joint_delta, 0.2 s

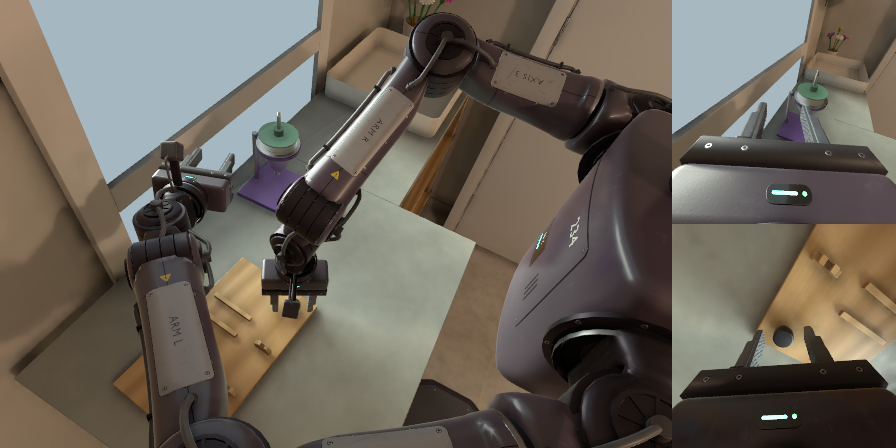R joints 99 -5 -122 82 -58 13 -123, 447 58 32, 0 0 -100, 86 52 0, 54. L joints 84 38 -103 80 1 25 -98, 661 -14 235, 35 -91 -24, -93 -36 1, 46. Torso joints 783. Base. Camera 269 407 757, 21 -60 -77, -88 -46 12

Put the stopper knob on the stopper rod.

R500500500501499501500460 B500500500
